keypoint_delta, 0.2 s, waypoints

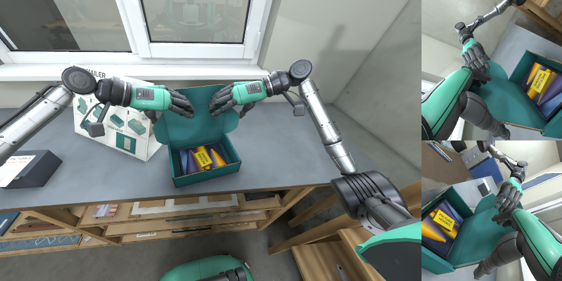R 68 279 398, -41 86 29, -89 -31 -33, 96, tips 15 -12 123, 21 105 125, 4 107 125, -13 107 122, -28 105 102. L -109 275 361, 25 86 44, -96 29 -4, 96, tips 15 14 122, 21 -105 124, 4 -106 125, -12 -107 121, -27 -105 102. Base. Head -12 36. Camera 1258, 2 72 70, 100 -3 0

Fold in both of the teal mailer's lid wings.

R511497501461505484475469490t499505501i500500500m500500500l500500500 L490498496546501501519472500t502493502i500499500m500500500r500500500l499500500 B500500500
